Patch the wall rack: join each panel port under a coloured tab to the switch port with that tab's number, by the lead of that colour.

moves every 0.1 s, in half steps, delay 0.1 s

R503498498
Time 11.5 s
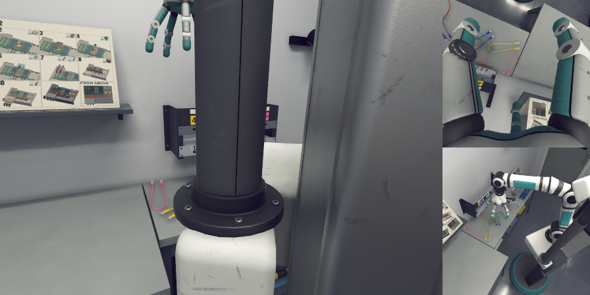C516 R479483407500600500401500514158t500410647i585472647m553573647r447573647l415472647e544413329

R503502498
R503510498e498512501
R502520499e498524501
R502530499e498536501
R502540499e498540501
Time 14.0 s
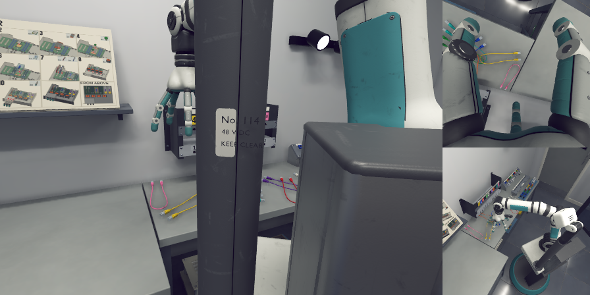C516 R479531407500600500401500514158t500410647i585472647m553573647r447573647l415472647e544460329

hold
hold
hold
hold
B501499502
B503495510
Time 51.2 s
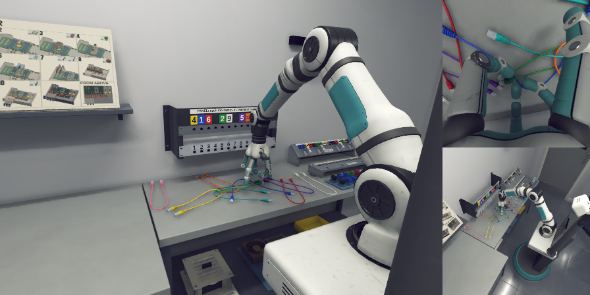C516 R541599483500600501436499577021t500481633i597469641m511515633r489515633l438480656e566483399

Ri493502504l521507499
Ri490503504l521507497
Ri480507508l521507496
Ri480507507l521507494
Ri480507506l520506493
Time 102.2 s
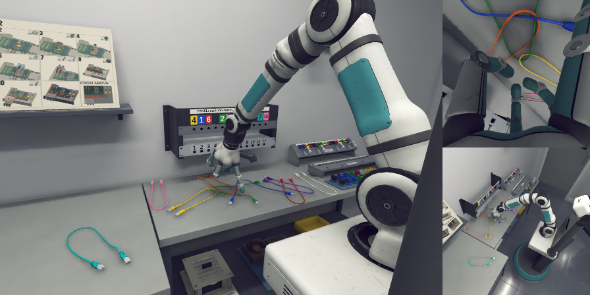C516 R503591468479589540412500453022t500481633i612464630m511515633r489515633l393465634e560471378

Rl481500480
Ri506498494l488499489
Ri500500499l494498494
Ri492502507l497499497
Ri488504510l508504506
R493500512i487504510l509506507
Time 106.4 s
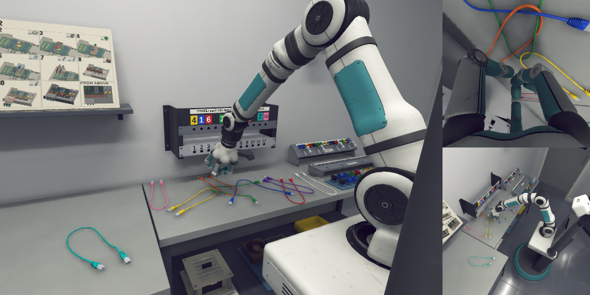C516 R501591470479591537413500451022t500481633i496501629m511515633r489515633l406469643e559472379

Ri489504485
Ri490503485
Ri493502488
hold
hold
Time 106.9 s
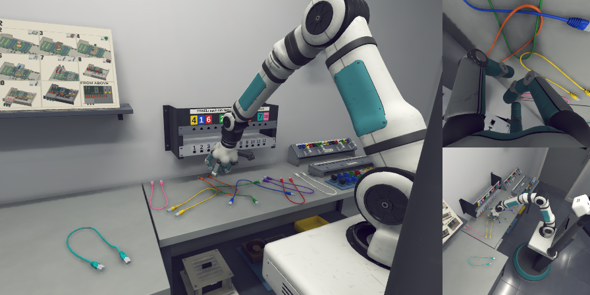C516 R501591470479591537413500451022t500481633i482506609m511515633r488515633l406469643e559472379

Ri500500499
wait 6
Ri500500498l498500499
Ri498501490l499500499
Rl509504504
Ri499500491l520507509
Ri500500494l520507508
Rl520507506
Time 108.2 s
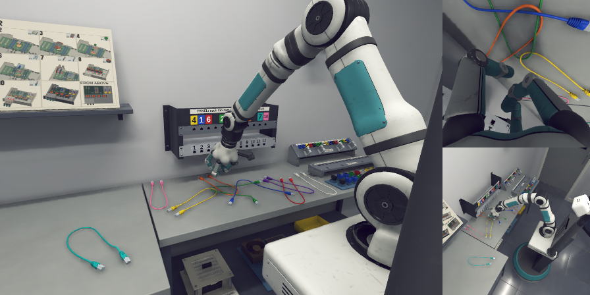C516 R501591470479591537413500451022t500481633i480507597m511515633r488515633l413472647e559472379

Rl521507505
Ri500500499l521507503
Ri500500499l521507502
Rl521507500
Rl521506499
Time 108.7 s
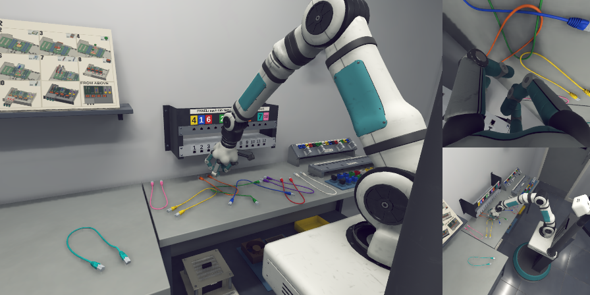C516 R501591470479591537413500451022t500481633i480506594m511515633r488515633l441481654e559472379

Rl521506497
Rl520506496
R503498501l520507494
R510504510499494498500l519506493
R516510520496490498500l518506492
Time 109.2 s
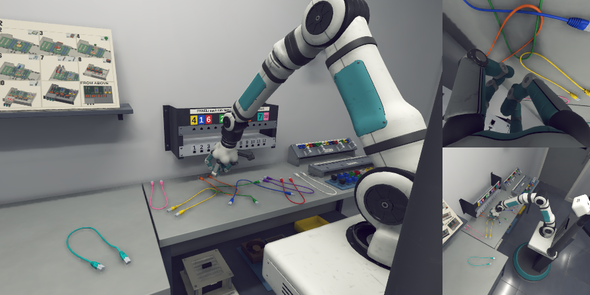C516 R501591470479591537413500451022t500481633i480506593m511515633r488515633l475492651e559472379

R521512527496488498500l518506490
R520512525496488498500l517506489
R518512526496488498500l516505488
R518512526496488498500l515505487
R520512525496488498500l514505486
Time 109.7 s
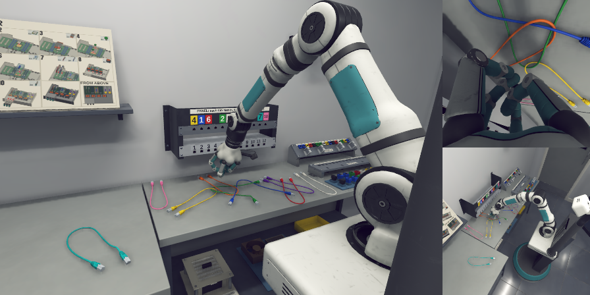C516 R505594476478592532418500443022t500481633i480506593m511515633r488515633l499500638e559476386

R520512525496488498500l511504487
R520512525496488498500l508503489
R517510525498488497500m499499499l505502491
R513506515l504502491
R506500506500498500500l504501491
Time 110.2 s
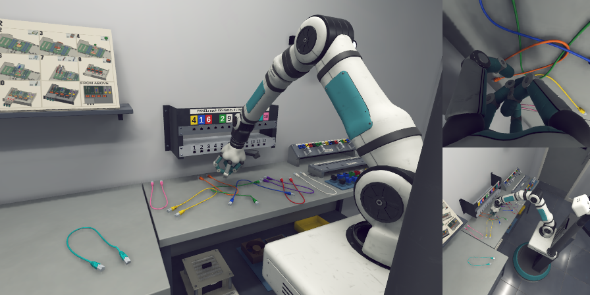C516 R509598483477594526425500434023t500481633i480507593m512516633r488515633l514504623e559480393

Rl504501491
Rl504501491
Rl504501490
Rl504501490
Rl505501490
hold
R503498498l505501492
hold
R501500502l504501494
R495512511499500498500
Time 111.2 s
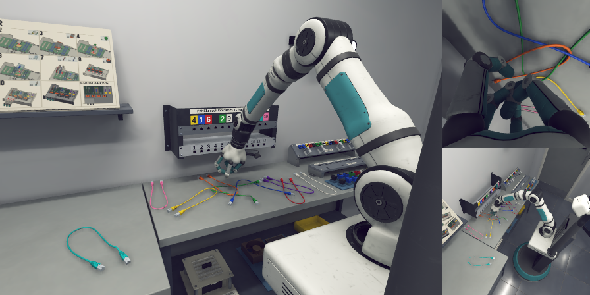C516 R510599484477594525426500433022t500481633i480507590m511515633r488515633l514505615e560480393

R491526518496500498500
R487534523495500496500l504501495
R487532523
R489530519498500497500
R491526516
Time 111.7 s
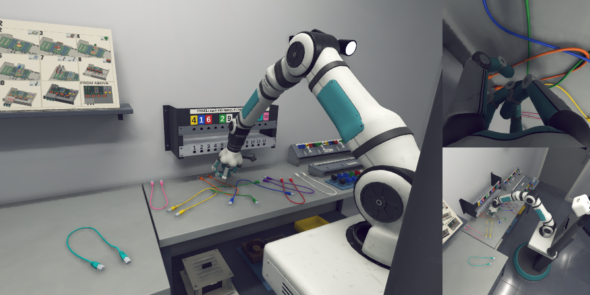C516 R507605489479595523426500433022t500481633i480507590m511515633r488515633l514505616e556487399

R492524513
R494522509
R498516504
R501510502
R503508501
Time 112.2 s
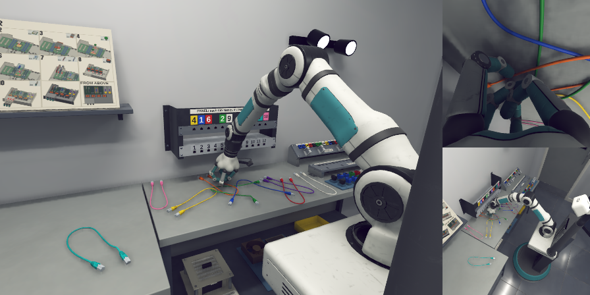C516 R504612492480596522426500433022t500481633i480507590m511515633r488515633l514505616e553493404

R503508498
R503506498
hold
hold
Rt500504502m499497501r502498501
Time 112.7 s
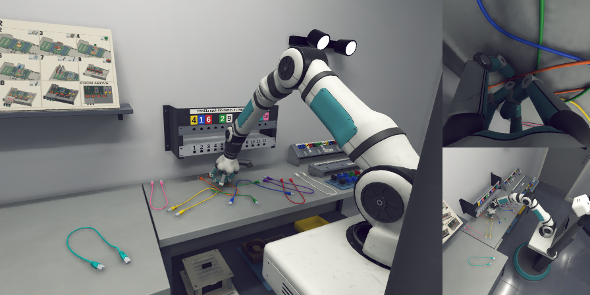C516 R504614492480596522426500433021t500481633i480507590m510515631r488515633l514505616e553494405

Rt500503503
R502500499500500500500t500503502m499497500
Rt500503502m499497500r502498500
Rt500503502m499497500r502498500
Rt500503502r502498500
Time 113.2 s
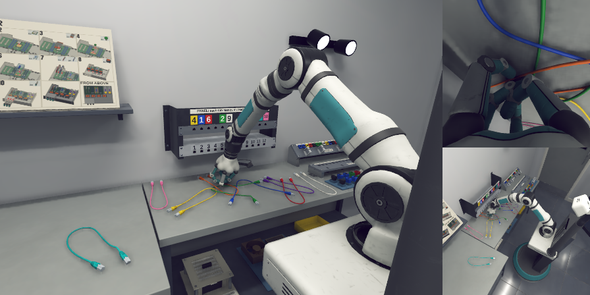C516 R504614492480596522426500433013t500486635i480507590m508511631r491513634l514505616e553494405

R502502499t500503502m499497500r502497500
Rt500503502m499497500
Rt500503502m498498500r501497500
Rt500503502m498498500r502498500
Rt500503502m498498500r502498500
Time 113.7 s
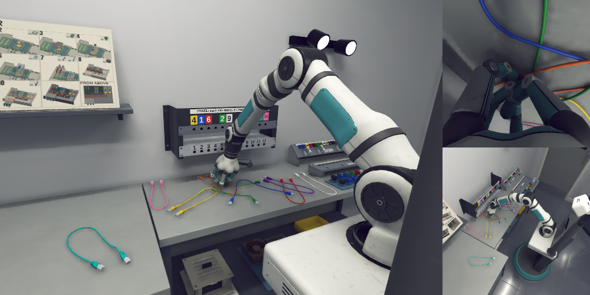C516 R504613493480596522426500433004t500493636i480507590m506508632r492510634l514505616e553494405

Rt500504501r502498500
Rt500504501m498498500r502498500
Rt500505500
R501504494t500505499m499497500r502498500
R500502493497500499500t500506498m499497500r502498500
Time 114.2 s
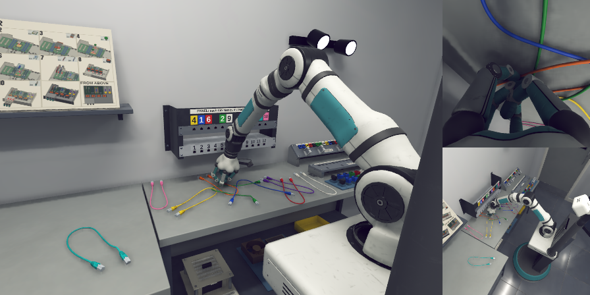C516 R505613493480595522426500433001t500496637i480507590m506510634r493509636l514505616e553493405

R502496489m499497500r502498500
R507488486m499497500r502498500
R510478483t500505497m499497500r502498500
R513472484m499497500r502498500
R514468481m499497500r502498500
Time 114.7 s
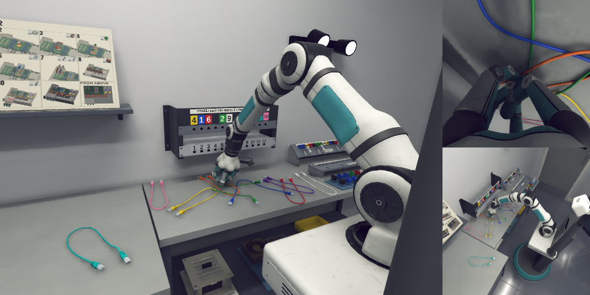C516 R506610490480596521426500432001t500498639i480507590m506509637r493509639l514505616e554491402

R516466477497500499500r502498500
R520462472m498497500
R520458469499500498500r502498500
R521458467498500497500
R521458467m498498500r502498500
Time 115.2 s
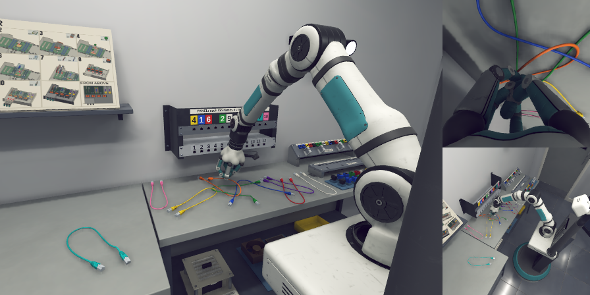C516 R510601483481596520426500433000t500498639i480507590m507509639r493509640l514505616e558483396

R521458467496500498500
R520458469m498498500
R514474481r503497499
Rm498498500
R502500499
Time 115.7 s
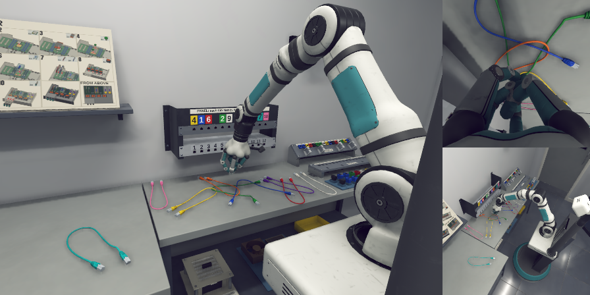C516 R514592476483597519426500433000t500498639i480507590m507509640r493509641l514505616e562476387

R502498499r503497498
Rm498497500r503496498
R508484490m498497499
R514468481499500498500m497497499r504496498
R514468481m497497498r504496497
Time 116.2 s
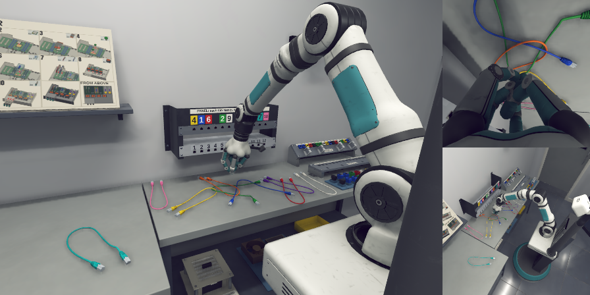C516 R515590475483597518426500433000t500497640i480507590m507508641r493508642l514505616e562475387

hold
R503496498m496497498r504496497
hold
R502498499
Rm496497498
Rt500503494i503498514m495494493r506494492l498499504
R489504481505504504500t500497494i544485556m497498492r503498491l449483536
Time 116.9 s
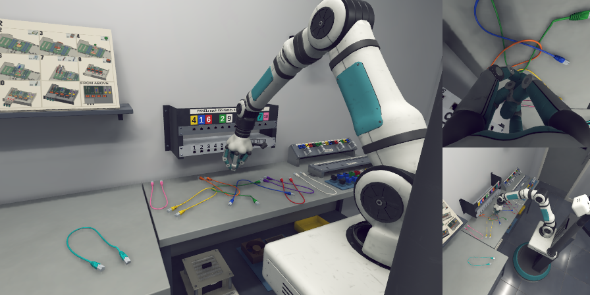C516 R516587473484597518426500433000t500497640i480507590m506507641r493507642l514505616e564473384

R470512455512510511500t500494493i608465555m500501492r500503494l389464524
R456514438517512515500t500492497i629458527m501504494r499505495l384464507
R453514435520514515500t500498492m503505495r498503493l403471490
R466510453514510510500t500492498m504507498r496506497l460488480
R487504480t500494498i517495487l487496491
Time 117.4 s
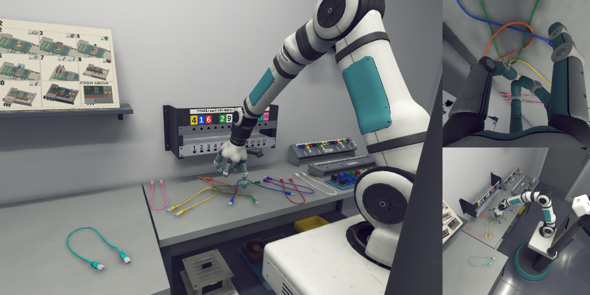C516 R507590463477593530421500439009t500487635i594469643m507510634r492510634l404469642e563469375

Rt500496500i507498494l491497493
hold
Rt500500499
hold
hold
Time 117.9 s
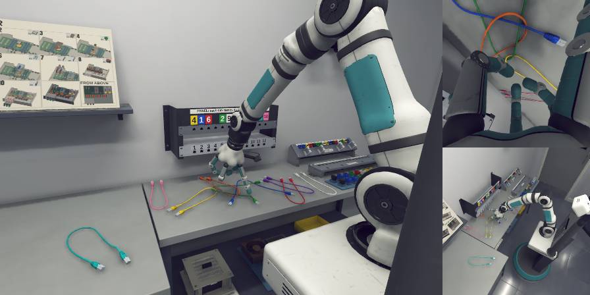C516 R505591460476591533420500440021t500481632i613463629m511515633r489515633l388464630e563469374

Ri504499496l496499496
Ri499500501l501500501
R503498498501500502500i491503508l513504511
hold
Rl518506513
Ri496501503l518506511
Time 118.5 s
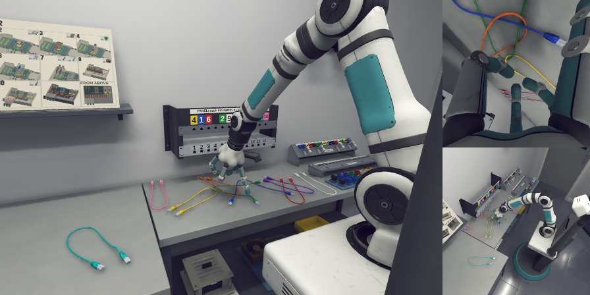C516 R505591460476591533420500440021t500481632i606465635m511515633r489515633l397467638e563469373

Ri497501502l519506510
Rl520506509
Ri496501502l520507507
Ri496501502l521507506
Ri495502503l521507504
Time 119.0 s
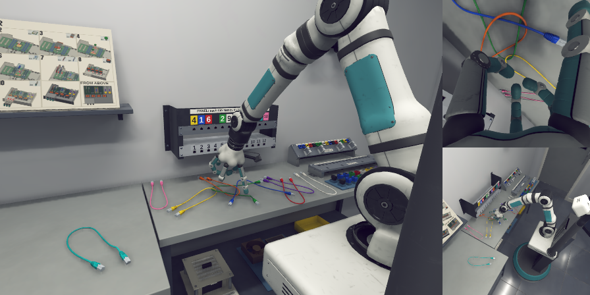C516 R505591460476591533420500440021t500481632i601467639m511515633r489515633l426476652e563469373

Ri495502502l521507503
Ri494502503l521507501
Ri490503504l521507500
Ri480506508l521507498
Ri480506507l521507497
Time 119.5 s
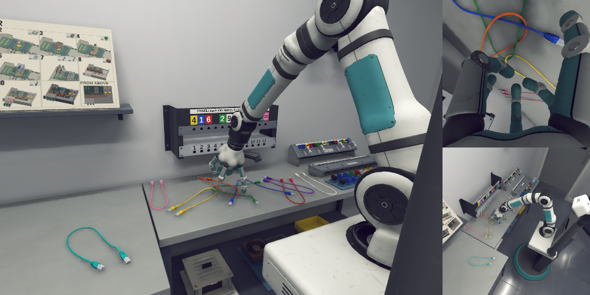C516 R505591460476591533420500440021t500481632i591471644m511515633r489515633l457486655e563469373

Ri480507506l520507495
Rt500499500i480507504l520506494
Ri480507503l519506492
Ri480507501l519506491
Ri480506500l518506490
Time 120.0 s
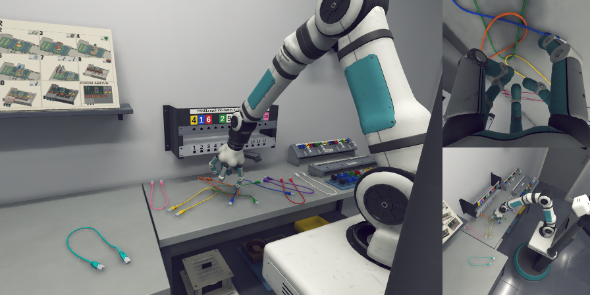C516 R505591460476591533420500440022t500481632i560481652m511515633r489515633l487496647e563469373

Ri480506498l517505488
Ri480506497l516505487
Ri481506495l515505486
Ri481506494l514505485
Ri482506493l510504487
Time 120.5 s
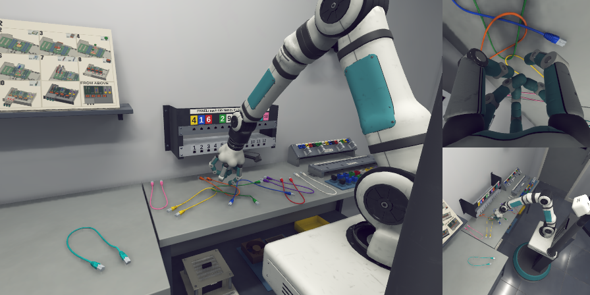C516 R505591460476591533420500440022t500481632i530490648m511516633r489515633l511503630e563469373

Ri482506492l507503490
Ri483506490l503501492
Ri484505489l502501493
Ri485505488l501500493
Ri486504487l501500493
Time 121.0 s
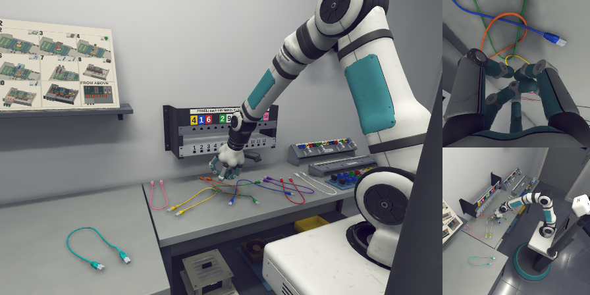C516 R505591460476591533420500440022t500481632i505498635m511516633r489515633l520507615e563469373

Ri487504486l501500493
Ri488504486l501500493
Ri488504485l500500493
Ri489504485l499500494
R503498501i490504485l498499495
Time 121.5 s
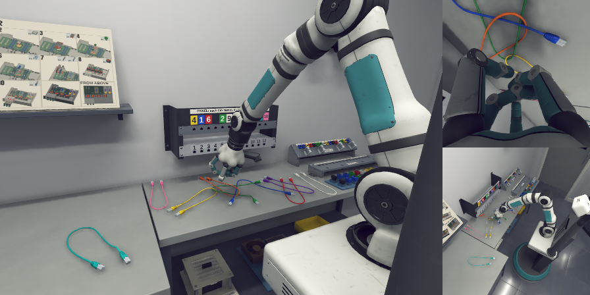C516 R505591460476591533420500440022t500481632i492502622m511516633r489515633l522508600e563469373

R510508515495500496500i490503486l498499496
R520520530487500492500i492503488l498499498
R524526539482500488500
R525526541484500487500l499499502
R527526540485500488500
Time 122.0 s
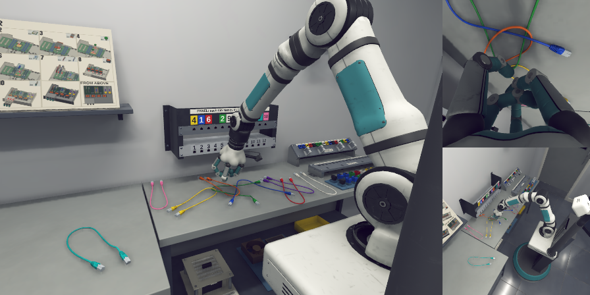C516 R508595465481595526420500440022t500481632i486504615m511516633r489515633l521508590e561472380

R527526540485500488500
R528526541485500488500
R525526541485500488500
R523526538485500488500
R520526533486500490500
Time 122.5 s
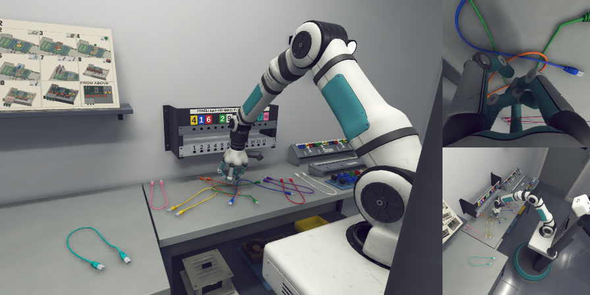C516 R516603477493599510420500440022t500481632i486504615m511516633r489515633l521508590e558482394

R515526522491500494500
R508526512
R502522503
R502520499
R502514499
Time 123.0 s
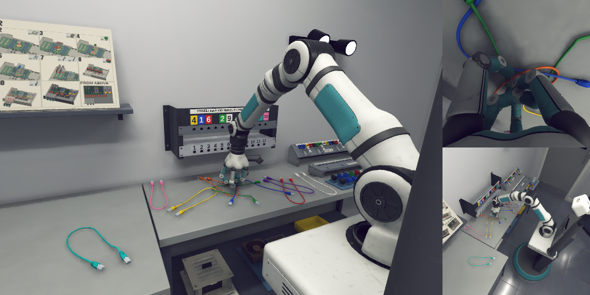C516 R518610481497600504420500440022t500481632i486504615m511516633r489515633l521508590e556490402

R502512499
R502510499
R502508499
R502504499
hold
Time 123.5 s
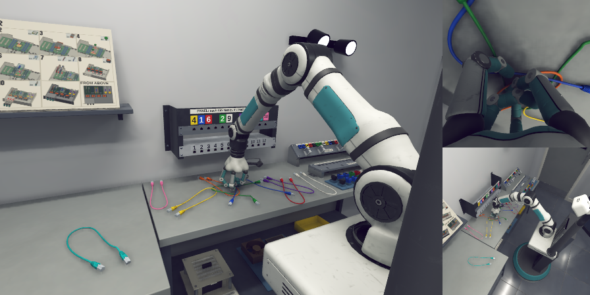C516 R518614481497600504420500440022t500481632i486504615m511516633r489515633l521508590e555491403

hold
Rt500501505m496494501r504494501
Rt500510508m495493501r505493501
Rt500518498m495493501r505493501
Rt500524486m494492498r506492498
Rt500525481m494491496r507491496
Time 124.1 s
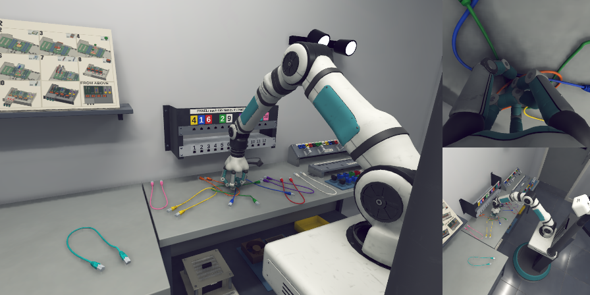C516 R518613482496600505420500440006t500491636i486504615m507510635r493510634l521508590e555491403

Rt500524479m493491495r507491494
Rm493491495r507490494
Rt500523479m493490494
Rt500523478
Rt500523478r507488492
